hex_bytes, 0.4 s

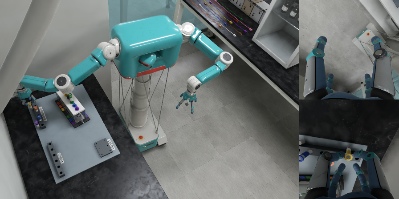R -673 1387 1006, 1 100 0, 9 0 100, 33, tips 0 -23 123, 23 0 123, 0 23 123, -23 0 123. L 373 1331 1014, 0 100 0, -90 0 -44, 126, tips 0 73 123, 73 0 123, 0 -73 123, -73 0 123. Base. Camera 1483, 7 79 61, 100 -9 0

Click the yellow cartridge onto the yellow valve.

8027FC945800800800D0080084A8027C88007FF8007CC80082E800801800800800800800800000800800800800800800800800800800800800800800800
